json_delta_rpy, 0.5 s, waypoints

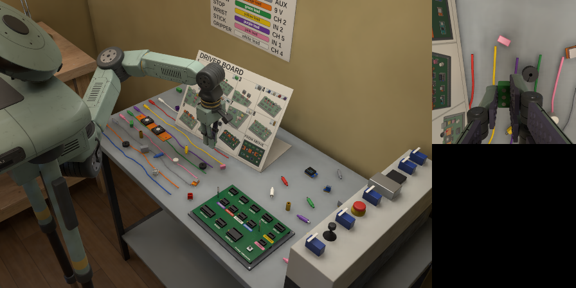R 626 -151 99, 0 0 -100, -100 -1 0, 12. Base. Camera -148 -946 995, 55 55 -63, 70 -71 0

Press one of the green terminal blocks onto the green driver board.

{"arm": {"position": {"x": -0.6, "y": 0.7, "z": 0.6}, "rotation": {"roll": -0.1, "pitch": -0.1, "yaw": 0.0}, "grip": 0.00}, "base": {"forward": 44.6, "left": -69.9, "turn_left": -2.6}}
